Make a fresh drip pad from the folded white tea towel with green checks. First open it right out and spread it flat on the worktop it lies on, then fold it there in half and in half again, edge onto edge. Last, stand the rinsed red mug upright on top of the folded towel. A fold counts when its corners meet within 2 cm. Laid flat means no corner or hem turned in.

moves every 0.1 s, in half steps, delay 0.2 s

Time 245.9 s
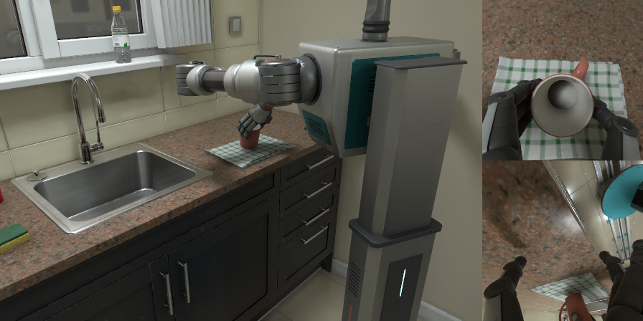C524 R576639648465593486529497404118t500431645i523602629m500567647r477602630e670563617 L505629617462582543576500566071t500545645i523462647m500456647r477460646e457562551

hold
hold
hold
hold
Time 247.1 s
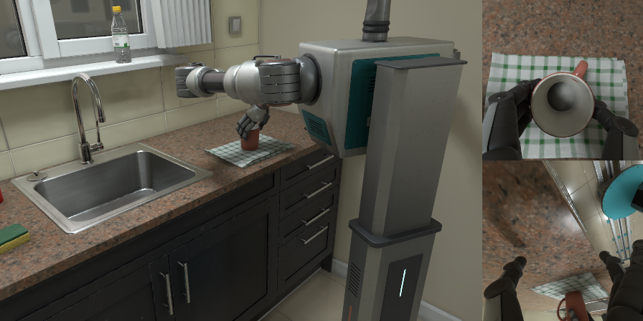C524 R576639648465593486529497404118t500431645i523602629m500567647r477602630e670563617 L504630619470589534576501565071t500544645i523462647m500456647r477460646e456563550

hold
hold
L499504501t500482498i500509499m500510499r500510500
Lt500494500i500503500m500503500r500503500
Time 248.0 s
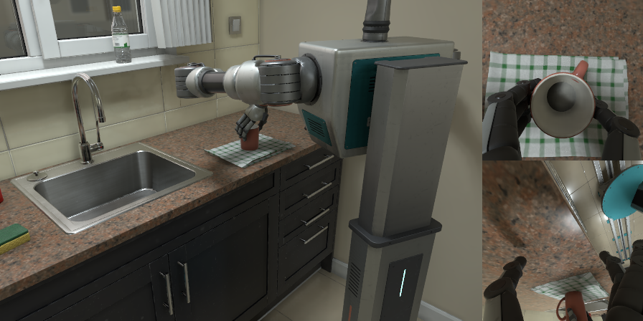C524 R576639648465593486529497404118t500431645i523602629m500567647r477602630e670563617 L504630620471590533576500566075t500547645i523460647m500454647r477458646e456563550

Lt500511500i500486500m500490500r500486500
Lt500514500i500482500m500485500r500484500
Lm500489500r500488500
Li500492499m500495500
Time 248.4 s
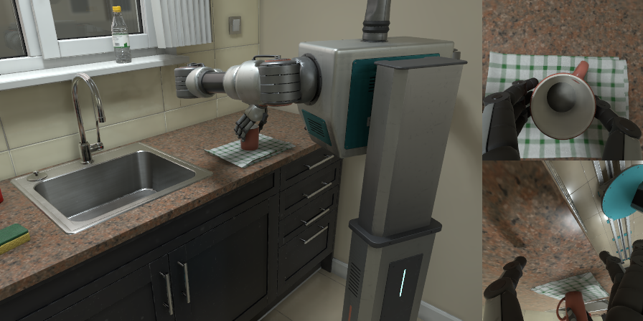C524 R576639648465593486529497404118t500431645i523602629m500567647r477602630e670563617 L504630620471590533576500566094t500556645i523448647m500444647r477446646e456563550

hold
hold
Li500499500
hold
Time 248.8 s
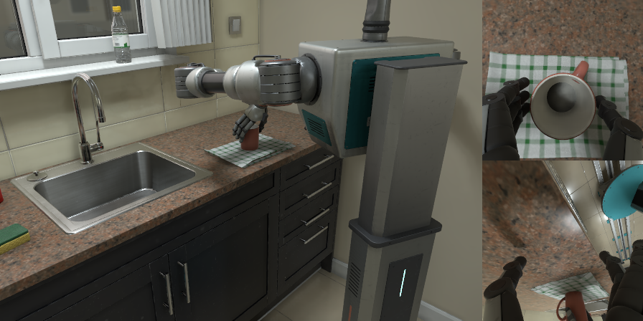C524 R576639648465593486529497404118t500431645i523602629m500567647r477602630e670563617 L504630620471590533576500566105t500562645i523439646m500439647r477440646e456563550

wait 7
L501498499
L504486496
L507472490
L514456483
L519440477e497462503
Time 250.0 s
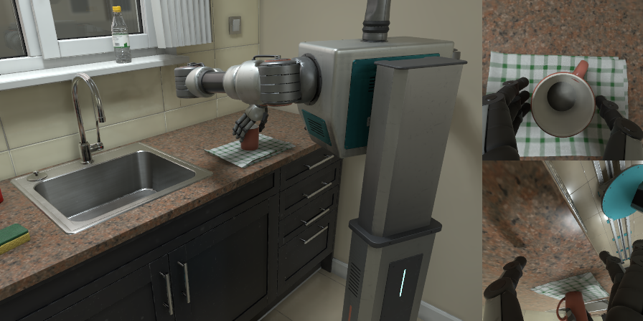C524 R576639648465593486529497404118t500431645i523602629m500567647r477602630e670563617 L504628619471590533576500566105t500562645i523439646m500439647r477440646e456562550

L524422473
L526408470
L526402470
L525400471
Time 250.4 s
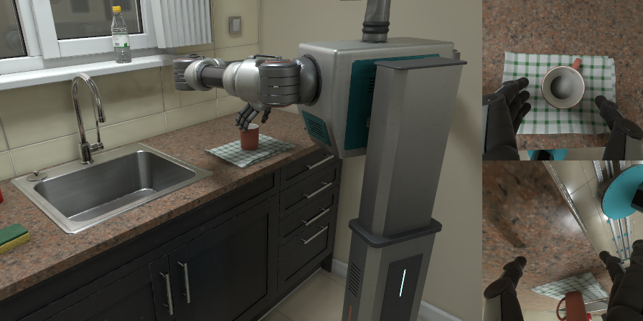C524 R576639648465593486529497404118t500431645i523602629m500567647r477602630e670563617 L509613614471590533576500565105t500562645i523439646m500439647r477440646e455552550

L524400473
L521406478e511438503
L513442487e510452501
hold
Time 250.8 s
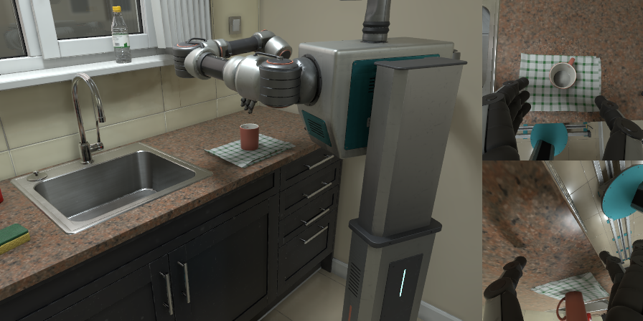C524 R576639648465593486529497404118t500431645i523602629m500567647r477602630e670564617 L514591607471590533576500565105t500562645i523439646m500439647r477440646e457540551

L499500501
hold
hold
hold
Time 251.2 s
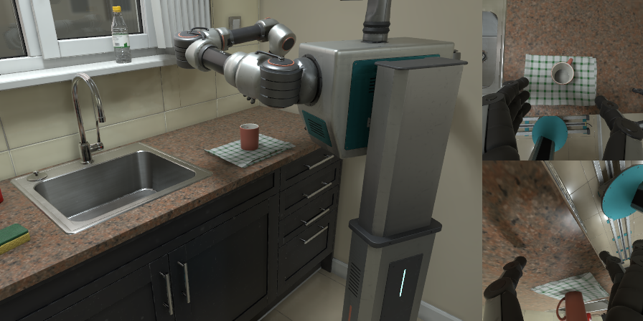C524 R576639648465593486529497404118t500431645i523602629m500567647r477602630e670564617 L515587607471590533576500566105t500562645i523439646m500439647r477440646e458538551

hold
hold
hold
hold
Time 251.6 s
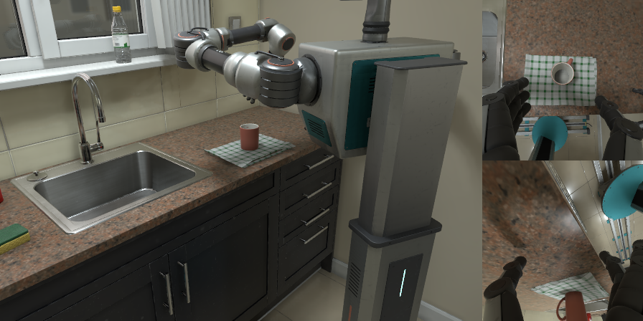C524 R576639648465593486529497404118t500431645i523602629m500567647r477602630e670563617 L515587607471590533576500566105t500562645i523439646m500439647r477440646e458538551

hold
hold
hold
hold
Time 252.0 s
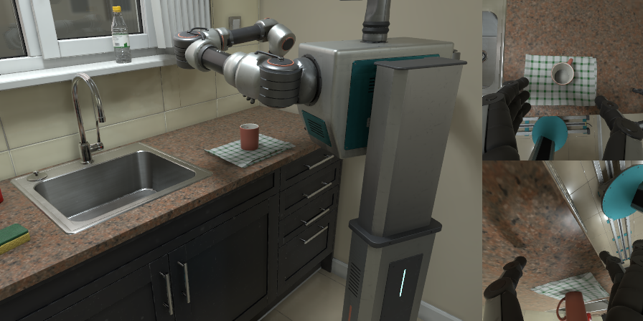C524 R576639648465593486529497404118t500431645i523602629m500567647r477602630e670564617 L515587607471590533576500566105t500562645i523439646m500439647r477440646e458538551

hold
hold
hold
hold
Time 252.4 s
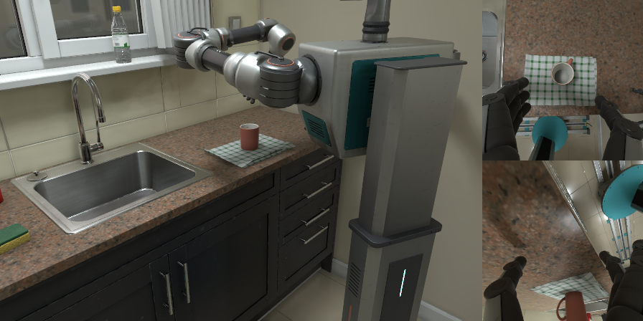C524 R576639648465593486529497404118t500431645i523602629m500567647r477602630e670564617 L515587607471590533576500566105t500562645i523439646m500439647r477440646e458538551

done
